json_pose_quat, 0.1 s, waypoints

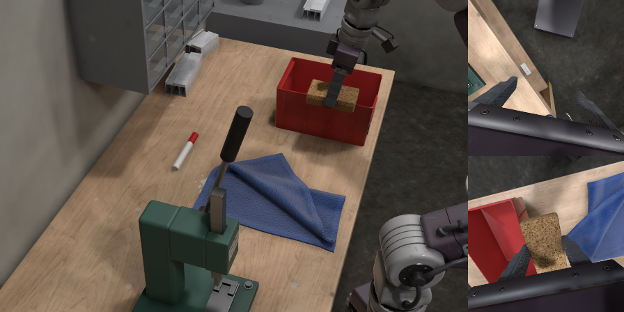R 114 -650 179, 12 -12 -99, 71 71 0, 61. L 459 -21 210, 0 0 -100, 0 100 0, 110. Camera 860 313 1031, -34 -67 -66, -90 44 2
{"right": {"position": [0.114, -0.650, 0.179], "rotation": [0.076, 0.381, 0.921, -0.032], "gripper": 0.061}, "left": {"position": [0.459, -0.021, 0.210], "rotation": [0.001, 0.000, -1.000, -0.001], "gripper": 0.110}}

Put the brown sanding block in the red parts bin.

{"right": {"position": [0.053, -0.703, 0.186], "rotation": [0.071, 0.383, 0.921, -0.029], "gripper": 0.051}, "left": {"position": [0.458, -0.021, 0.210], "rotation": [0.000, 0.000, -1.000, -0.001]}}
